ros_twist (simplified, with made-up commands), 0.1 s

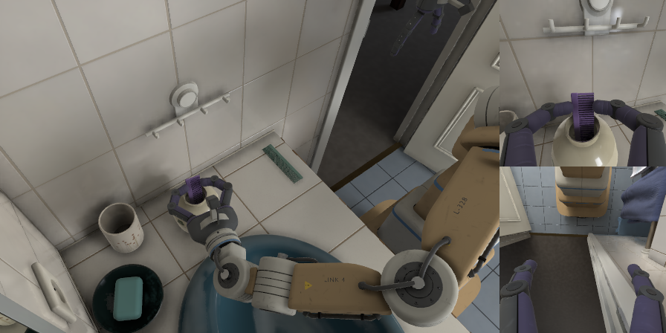R 346 16 220, 0 0 -100, 0 100 0, 126, tips 0 -74 146, 0 74 147. L 350 659 147, 96 -21 -18, -21 -98 -1, 24, tips 0 21 130, 0 -20 131. Camera -34 838 823, 43 -36 -83, -60 -80 4

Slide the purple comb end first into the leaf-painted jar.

right_twist: {linear: {x: 0.000, y: 0.000, z: 0.000}, angular: {x: 0.00, y: 0.00, z: 0.00}}
right_gripper: {position: 0.126}
right_thumb: {thumb_x: 0.000, thumb_y: 0.000, thumb_z: 0.000}
right_index: {index_x: 0.000, index_y: 0.000, index_z: 0.000}
left_twist: {linear: {x: -0.011, y: 0.004, z: 0.003}, angular: {x: 0.00, y: 0.00, z: 0.00}}
left_gripper: {position: 0.026}
left_thumb: {thumb_x: 0.000, thumb_y: 0.029, thumb_z: 0.005}
left_index: {index_x: 0.000, index_y: -0.031, index_z: 0.006}
